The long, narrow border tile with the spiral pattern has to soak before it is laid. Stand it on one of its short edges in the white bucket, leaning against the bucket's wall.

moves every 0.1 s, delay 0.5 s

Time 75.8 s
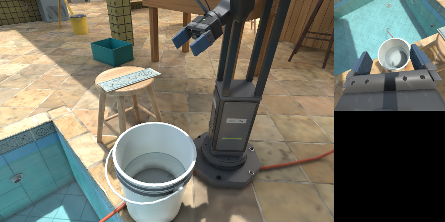C535 R512550405424550457454506589094

hold
R499501503500501499500
R499502507499502497497
R497504514498505493500
R495507522497508489500
R494509527495511487500
R494509529494512487496
R495509530494512487500
R495510530493513488500
R495510529492514489500
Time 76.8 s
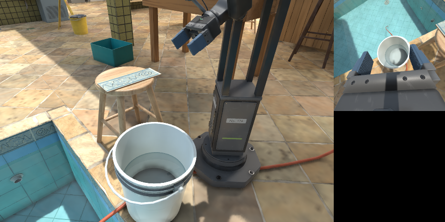C535 R510551410427556461461513591091

R494510529492514490497
R494510529492514491500
R494511529491514492500
R495511529491515492500
R494511529490515493496
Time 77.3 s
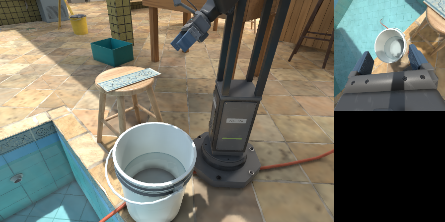C535 R508557426432567469488531594087

R494511529490515494500
R494512530489515494497
R494512530489514495500
R494513531489514496500
R493514533488514497500
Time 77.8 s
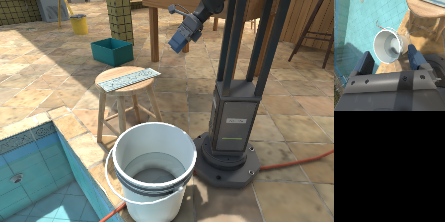C535 R504563443435572475521548585080

R492516535487514498494
R492518538487514499500
R491520541487513499496
R490522543487511500500
R490524544487509501495
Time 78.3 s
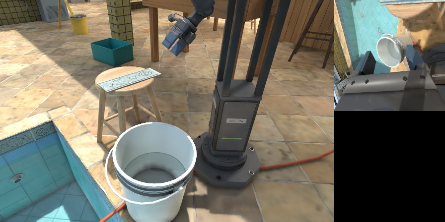C535 R501569457435572477543560567077

R490526543488505501500
R490527540491501500495
R490527534493497499500
R491526527495493498496
R493524518498490496500
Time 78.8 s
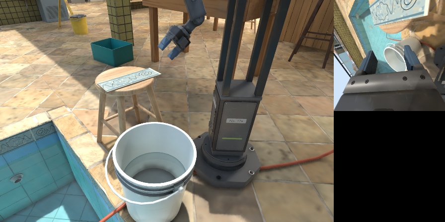C535 R497580479430566474555573540062

R495522510500488495500
R497517505501489496500
R498511501501492497500
R499505500501496498500
hold
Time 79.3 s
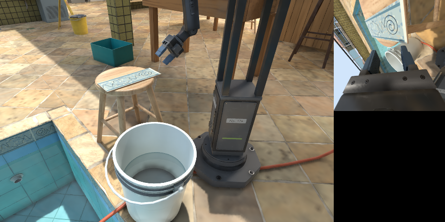C535 R492594495434564461554576535053

hold
R499501499
R497507498
R494514496
R489522493
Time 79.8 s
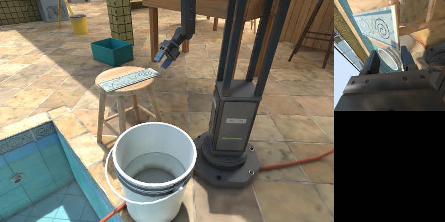C535 R491600497442568455553573542053

R485526490500499499500
R485521490
R487513491500500500500
R491504493
R493497494500500500460
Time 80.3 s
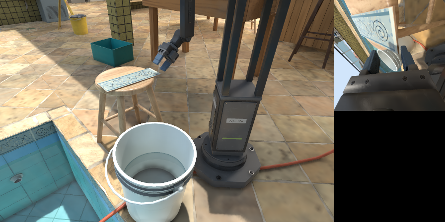C535 R488605495442568455553573542053

R495487496499500501460
R496478496498500503460
R495469498498500503500
R495466497498500503460
R496472497499500502460
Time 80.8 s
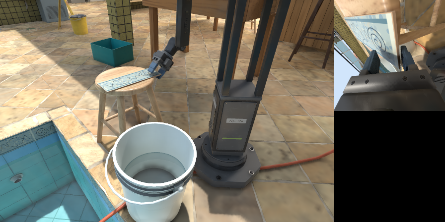C535 R482610490443568454553573542053

R497481497
R498490499
hold
hold
hold
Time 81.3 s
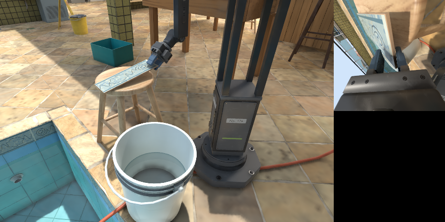C535 R480596489440565452550576540018

hold
R500494499
R498486498
R496474497501500497500
R493463495502500496500
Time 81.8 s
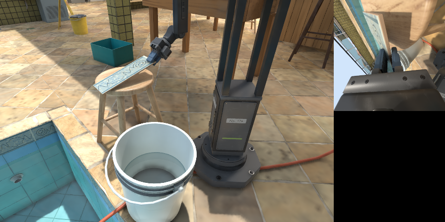C535 R479594489439563452549578540014

R490456492504500493500
R488453490507500490500
R487452489508500489500
R488452490508500489500
R490453492506500492500
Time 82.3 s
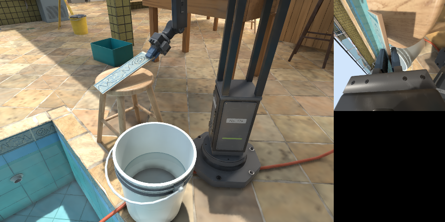C535 R477584487440564452550576541011

R492457494504500495500
R496468497
R498479499
R499489500
R499495500
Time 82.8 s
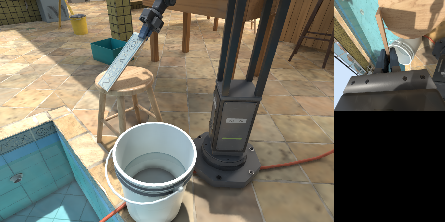C535 R471557482452578461561562549006

hold
hold
hold
R501496495499499502500
R504493488499497502500
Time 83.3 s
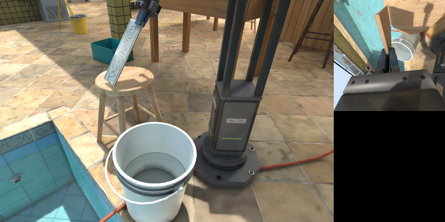C535 R470549481454580462563560550006

R508490476500493501500
R512488466501489501500
R516489455501487500500
R519492449501486500500
R520497446502485499500
R520501446503486499500
R520506447503487499500
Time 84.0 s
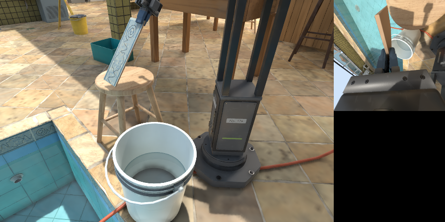C535 R474545469459581458556559558006

R520510448504487498500
R519517450504487498500
R519522452505488498500
R518529455506490499500
R516534459506491499500
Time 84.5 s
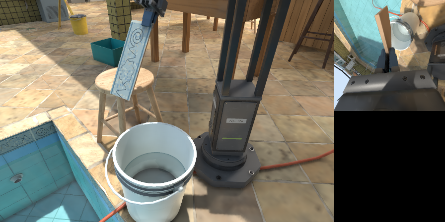C535 R483545444471584454543554572006

R514540465506492499500
R512543470507493499500
R510547476507495500500
R508550481506496501500
R506553486506497501500
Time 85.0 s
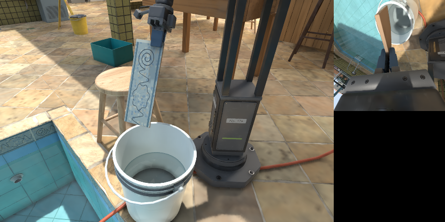C535 R493561417485591461528542586006

R505554490505498501500
R504554495504499501500
R503554498503499500500
R502554501503499500500
R502552503
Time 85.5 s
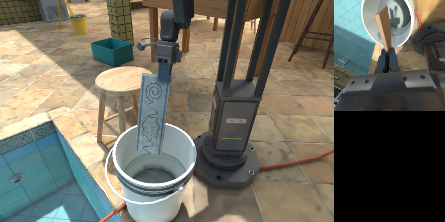C535 R497586407488595472522531593006

R502547504
R501541505500500501500
R500531504
R500522503
R499513502
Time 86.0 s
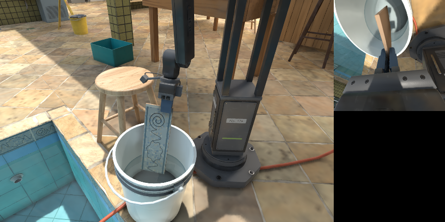C535 R499615406488597478520524595006

R500507502
hold
hold
hold
R500500499500500499520
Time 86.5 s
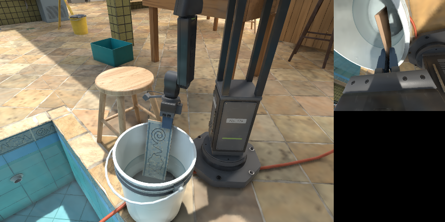C535 R500632408488597478520524595006

hold
R499500500
R499499501500500501500
R500500501
hold
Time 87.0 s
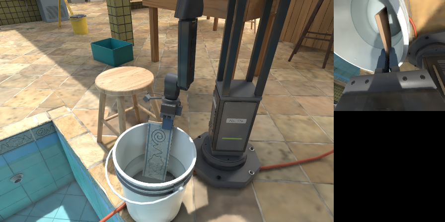C535 R500632408489597478520524595006

R501498500500500500523
R501493500
R500484500498500500540
R499474500495500501532
R500466501492500502540
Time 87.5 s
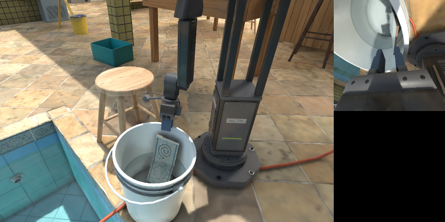C535 R499632408488597478520524595026

R500460501488500503532
R501456503485500503500
R501455505484500503500
R501458506485500502500
R501462507489500501500
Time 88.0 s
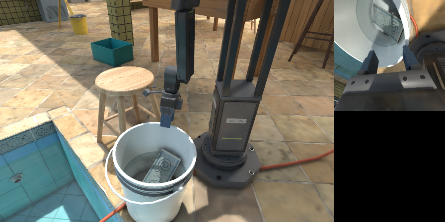C535 R499621408487595472520530593071

R502470506493500501500
R501480505
R501490503
hold
hold
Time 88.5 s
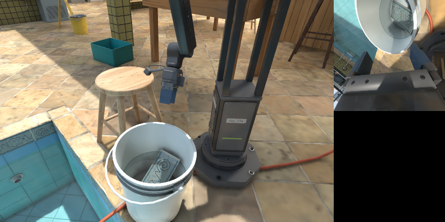C535 R500598411482584449518554583094

R500500500
hold
hold
hold
hold
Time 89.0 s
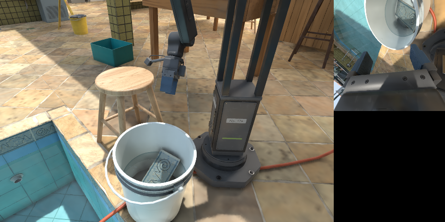C535 R500594412482583448517555582094

hold
hold
hold
hold
hold
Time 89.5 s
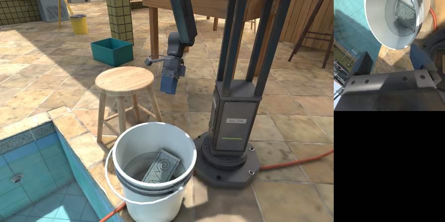C535 R500594412482583448517555582094

hold
hold
hold
hold
hold
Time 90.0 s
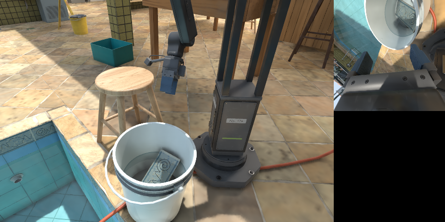C535 R500594412482583448517555582094

hold
hold
hold
hold
hold
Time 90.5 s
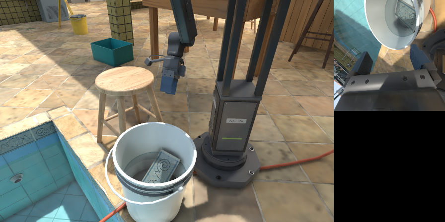C535 R500594412482583448517555582094

done
